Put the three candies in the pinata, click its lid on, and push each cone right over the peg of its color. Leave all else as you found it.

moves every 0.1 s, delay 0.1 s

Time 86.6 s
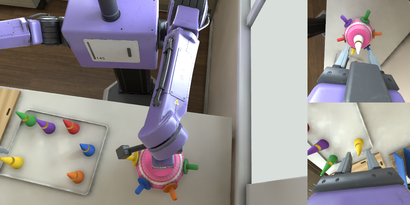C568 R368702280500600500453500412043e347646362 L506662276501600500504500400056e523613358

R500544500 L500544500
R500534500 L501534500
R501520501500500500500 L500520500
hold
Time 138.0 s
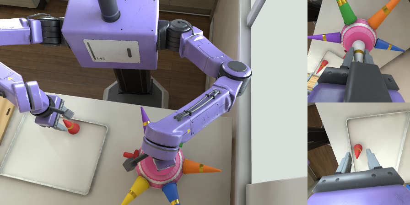C568 R422696312509600499486500401046e350639364 L506678277500600500529500404033e561654332

hold
R498500502
R499500501
hold
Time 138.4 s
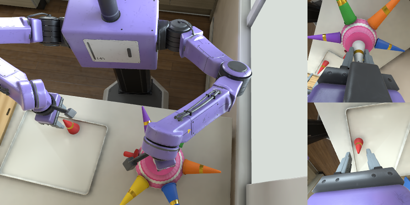C568 R419696314501600500486501401046e351637364 L506678277500600500528500404033e561655332

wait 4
R500499501
hold
hold
R499514502 L500503501
R498528503499499501496 L500507500
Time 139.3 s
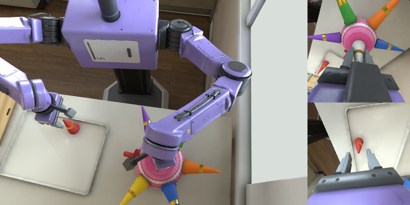C568 R419696314501600500486501401046e351636364 L506678277500600500529500404033e561655332

R498543502 L500508500
R500548501500500500497
R501545499500500500500
R501535499
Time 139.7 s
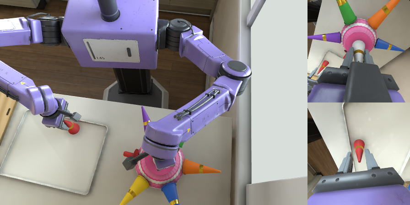C568 R418710315500600500487500401039e350640362 L506678278500600499529499404033e561655332

R500520499
R500509500
hold
R501500500500500500496
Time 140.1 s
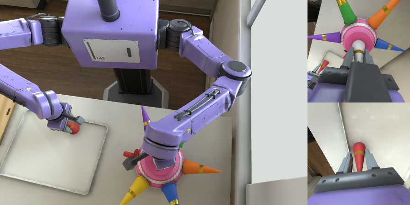C568 R418717315500600500487500401039e350643359 L506678278500600499529500404033e561655332

hold
R501499499500500500496
hold
R500500499500500500496
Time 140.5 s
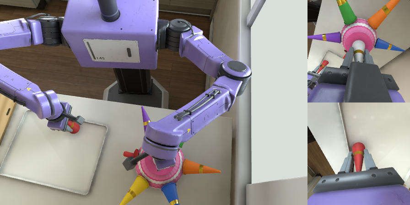C568 R418717315500600500487499401032e350643359 L506678278500600499529500404033e561655332

hold
R500497499500500500496
R501484499500500499500
R502468499500500497505
R507455496499500492500
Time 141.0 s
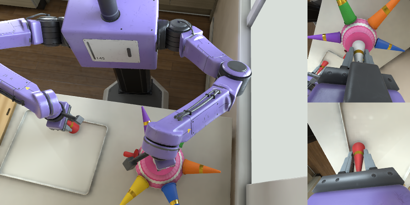C568 R418715315501600499487499401031e350643360 L506678277500600500529500404033e561655332

R514452491498500487500
R522460484496500482500
R529472480496500479500
R532481478496500478500
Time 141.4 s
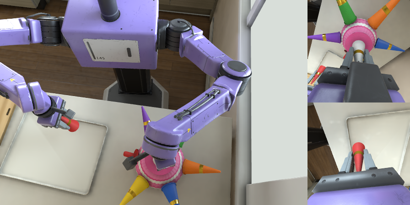C568 R422700312514599497487499401031e348642364 L506678278500600499529499404033e561655332

R533485476496500477500
R533487476495500477500
R533487476495500477500
R533487477495500477500
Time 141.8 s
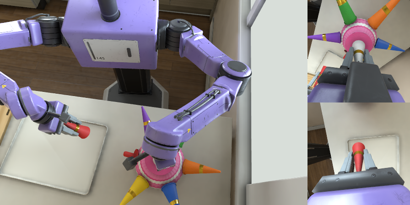C568 R435693303543590491486497401031e347647361 L506678278500600499529499404033e561655332

R533487477495500477500
R533486476495500477500
R533486477495500477500
R532489478496500477500
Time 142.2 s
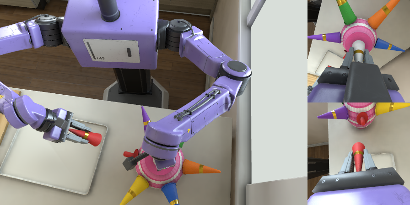C568 R445689297563577487486495401031e346652357 L506678278500600499529499404033e561655332

R531493480496500477500
R527501483496500477500
R523510487495501478500
R517516492496501481500
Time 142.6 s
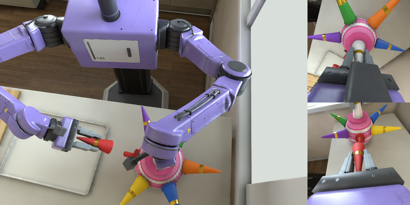C568 R457686289583554484484494401031e347660352 L506678277500600499529500404033e561655332

R512516496497501485500
R507511498498500490500
hold
hold
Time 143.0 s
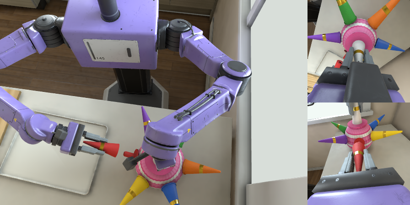C568 R461691287591538481483493402031e346670351 L506678277500600499529500404033e561655332

hold
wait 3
R501501498
hold
hold
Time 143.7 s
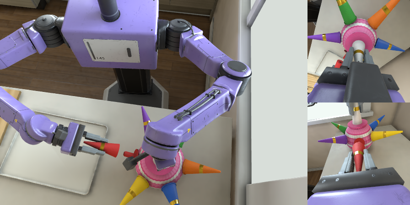C568 R461691287591537481483493402031e346671351 L506678278500600499529499404033e561655332

hold
R509504497
R517508494
R522511493500501499500
R520510494
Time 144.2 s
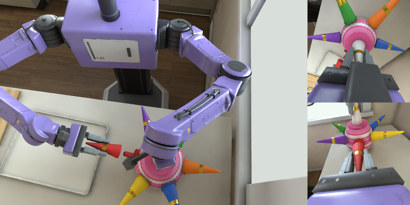C568 R462692287591537481483493402031e348671349 L506678278500600499529499404033e561655332

R517508496
R516507496500500500500
R517507496e511497490
R517507496
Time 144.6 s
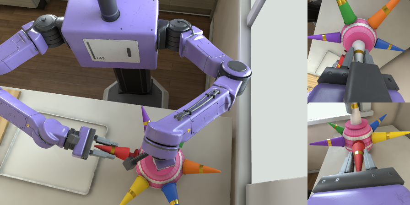C568 R469695285591536481482493402031e352672344 L506678278500600499529499404033e561655332

R517507496
R515507497
R511505497
R507503498
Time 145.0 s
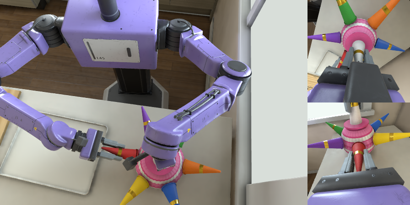C568 R475697284591536481482493402031e356671341 L506678278500600499529499404033e561655332

hold
L500508500500501500500
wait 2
L500503500
R506503499500500500525 L500500500500501500527
L500499500
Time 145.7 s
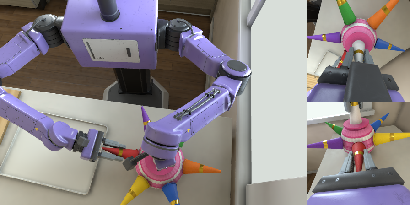C568 R475697283591536481482493402031e356672341 L506678278501600499529499404033e561655332

L500498500
hold
R495498501 L498497501500500500505
R482493503 L499486500
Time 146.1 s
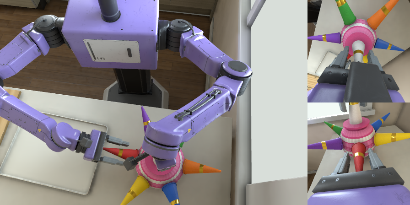C568 R477698283591536481482493402056e357672340 L506677278500600499528499404060e561654332

R467486506500500500506 L500471500500500500508
R452477510 L498455501
R446471512500500500538 L494446503500500500509
R458466509 L481449504
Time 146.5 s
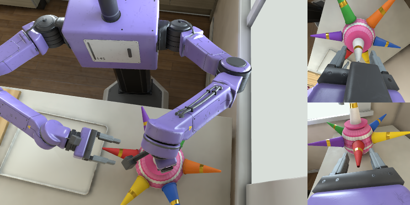C568 R470695284591537481482493402062e350672346 L506671277500600500528500404073e558648333

R476466505 L467459506500500500508
R492475502 L454473507
L449483507500500500504
R499497500 L452489507
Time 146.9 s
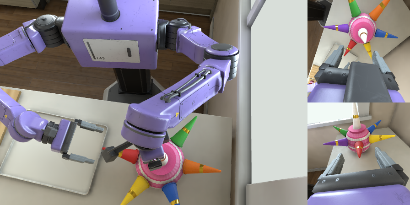C568 R456684287591536480482493402094e344669354 L498654279500600500528500404090e546636335

L461492506
L477495504
R501500500
L499500500
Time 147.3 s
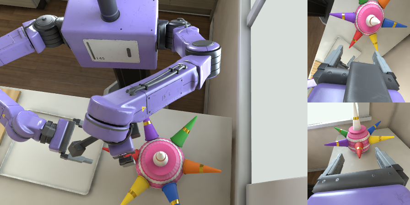C568 R455682287591536481482493402094e344669354 L481650281501600500528500404094e534632335

hold
hold
hold
hold
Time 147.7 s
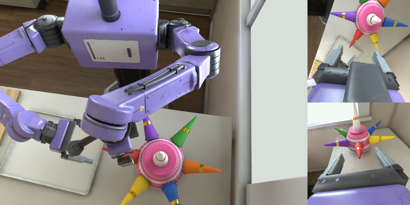C568 R456682287591537481482493402094e344669354 L481650281500600500528500404094e534632335

L500501500
R499500500
hold
L500500500
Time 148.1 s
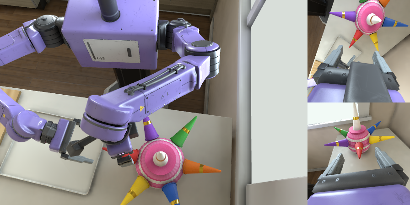C568 R456682287591537481482493402094e344669354 L481650281500600500528500404094e534632335

hold
hold
hold
hold
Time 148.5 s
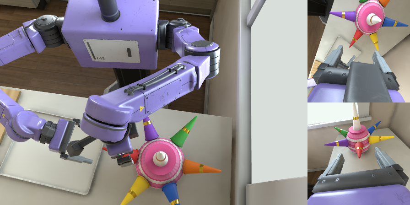C568 R455682287591537481482493402094e343669354 L481650281500600500528500404094e534633335

L500500500
hold
hold
hold
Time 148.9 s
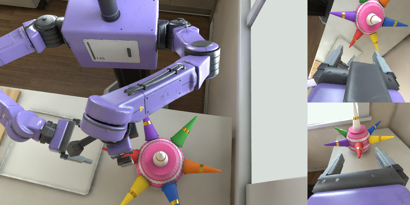C568 R455682287591537481482493402094e343669354 L481650281500600500528500404094e534633335

done
